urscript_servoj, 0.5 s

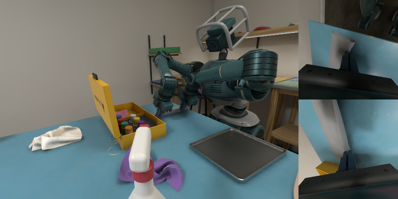R joints 115 -7 -117 76 -67 98 -110, 445 -16 26, 2 -50 -87, -2 87 -50, 2. L joints 113 31 -105 133 -84 45 -77, 291 -21 26, 3 -50 -86, -3 86 -51, 2. Torso joints 260. Base. Camera 792 669 338, -38 -88 -29, -91 41 -6
servoj([2.0137, -0.1151, -2.0454, 1.3293, -1.1690, 1.7113, -1.9224]) # right
rq_move(250) # right
servoj([1.9772, 0.5496, -1.8342, 2.3257, -1.4715, 0.7892, -1.3411]) # left
rq_move(250) # left
set_torso([0.260])
set_base([0.000, 0.000, 0.0000])

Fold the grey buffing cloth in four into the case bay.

servoj([2.0132, -0.1155, -2.0462, 1.3305, -1.1693, 1.7098, -1.9209]) # right
rq_move(208) # right
servoj([1.9741, 0.5452, -1.8341, 2.3188, -1.4624, 0.7933, -1.3472]) # left
rq_move(208) # left
